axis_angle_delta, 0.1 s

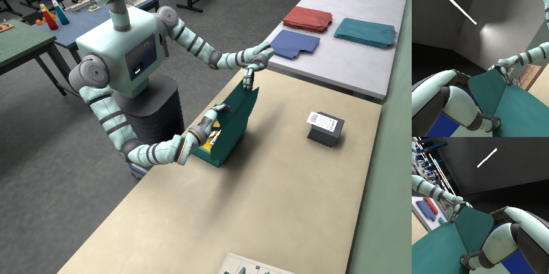R 557 -143 1052, 34 72 -61, 1 65 76, 51, tips 15 8 104, 17 72 105, 4 71 105. L 575 42 1052, 21 -76 -61, 11 64 -76, 50, tips 15 -9 105, 17 -72 106, 4 -71 105. Base. Camera 750 -586 1579, -32 52 -79, 88 47 -4

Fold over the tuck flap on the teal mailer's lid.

right position: -0.5 -0.2 -0.7; rotation: -0.15 -0.82 0.56 14.4; gripper: 5.1; thumb: -0.3 -0.1 0.0; index: 0.0 -0.1 0.0; middle: 0.0 0.0 0.0
left position: -0.5 0.2 -0.8; rotation: -0.01 -0.83 -0.56 14.4; gripper: 5.1; thumb: -0.4 0.2 -0.1; index: 0.0 0.1 0.0; middle: 0.0 0.0 0.0
base: 0.0 0.0 0.0
